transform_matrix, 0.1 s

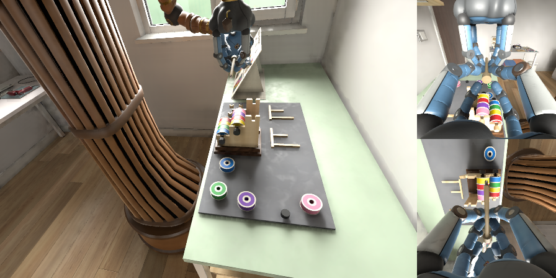R 438 -36 341, 0 0 -100, -67 75 0, 15, tips 0 -17 179, 17 1 179, 2 17 179, -16 -1 179. L 440 36 338, -4 -100 -2, -71 2 71, 37, tips 0 28 179, 28 0 179, 0 -29 179, -28 0 179. Base. Camera 470 -690 602, -17 73 -66, 99 13 -11
right matrix: -0.745 -0.667 0.001 0.438 -0.667 0.745 0.002 -0.036 -0.002 0.001 -1.000 0.341; gripper: 0.015; thumb: 0.000 -0.017 0.179; index: 0.017 0.001 0.179; middle: 0.002 0.017 0.179; ring: -0.016 -0.001 0.179
left matrix: 0.705 -0.708 -0.043 0.440 -0.044 0.017 -0.999 0.036 0.708 0.706 -0.019 0.338; gripper: 0.037; thumb: 0.000 0.028 0.179; index: 0.028 0.000 0.179; middle: 0.000 -0.029 0.179; ring: -0.028 0.000 0.179
base: 0.000 0.000 0.000

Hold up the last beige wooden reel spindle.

right matrix: -0.745 -0.667 0.001 0.438 -0.667 0.745 0.002 -0.036 -0.002 0.000 -1.000 0.341; gripper: 0.001; thumb: 0.000 -0.014 0.178; index: 0.012 -0.002 0.177; middle: 0.000 0.014 0.177; ring: -0.013 0.001 0.177
left matrix: 0.705 -0.708 -0.043 0.440 -0.043 0.017 -0.999 0.035 0.708 0.706 -0.019 0.338; gripper: 0.029; thumb: 0.000 0.023 0.179; index: 0.022 0.000 0.179; middle: 0.000 -0.024 0.179; ring: -0.022 0.000 0.179
